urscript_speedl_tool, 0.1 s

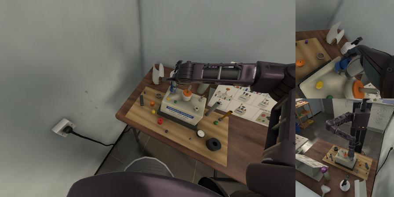R 143 420 391, 0 100 0, 14 0 99, 27, tips 12 19 104, 20 58 105, 5 59 105, -8 33 50, -18 33 45. Base. Camera 612, 0 80 60, 100 0 0

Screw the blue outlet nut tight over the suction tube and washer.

speedl(in_tool([0.002, -0.004, 0.002, -0.02, 0.03, 1.85]), a=5)
rq_move(218)
set_thumb([0.000, 0.000, 0.000])
set_index([0.000, 0.000, 0.000])
set_middle([0.000, 0.000, 0.000])
set_ring([0.001, 0.004, -0.014])
set_little([0.000, 0.000, 0.000])
set_base([0.000, 0.000, 0.00])
